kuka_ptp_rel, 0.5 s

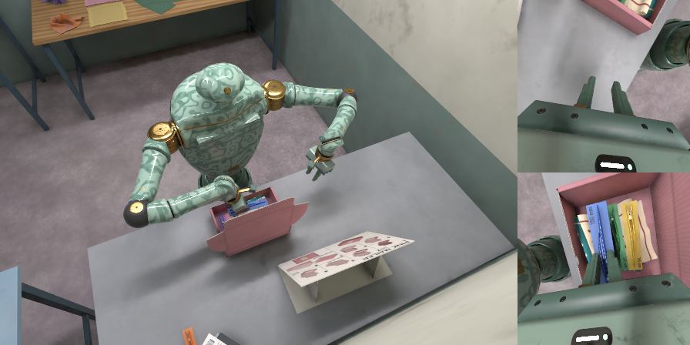R joints 102 40 -100 130 -118 71 -11, 382 -57 911, 5 37 -93, 99 -13 0, 13. L joints 94 64 -75 122 134 -109 9, 420 240 972, -2 -21 -98, -100 -8 4, 30. Torso joints 263. Base. Camera 903 -305 2039, -47 28 -84, 50 87 1

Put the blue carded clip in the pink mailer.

R: PTP_REL {A1 -2.47, A2 -2.46, A3 -1.87, A4 -0.99, A5 -3.91, A6 -1.61, A7 2.92}
R: GRIP(10.5)
L: PTP_REL {A1 -0.10, A2 0.05, A3 0.01, A4 -0.07, A5 -0.06, A6 0.05, A7 -0.15}
